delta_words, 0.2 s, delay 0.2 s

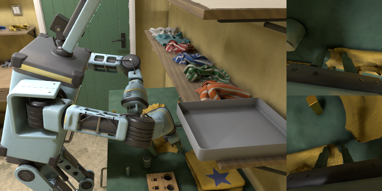R 186 780 912, 45 89 10, 12 5 -99, 34. L 55 781 894, 47 88 9, -10 -4 99, 46. Base. Camera 1600, 0 47 88, 100 0 0

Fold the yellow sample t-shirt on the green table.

R right 2 down 4 away 1 L right 2 down 5 B500500500
